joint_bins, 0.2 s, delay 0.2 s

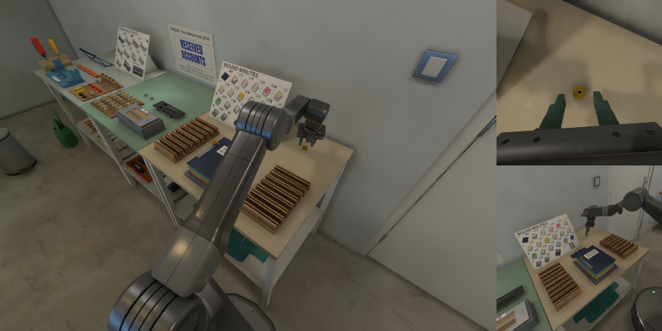R joints 73 74 26 8 61 157, 258 -795 826, 20 -27 -94, -80 -60 0, 42. Torso joints 419. Base. Head -44 45. Camera -112 -61 1462, 51 -49 -71, -70 -72 0

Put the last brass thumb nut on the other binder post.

129 131 124 131 128 120 98 128 128 128 128 128 128
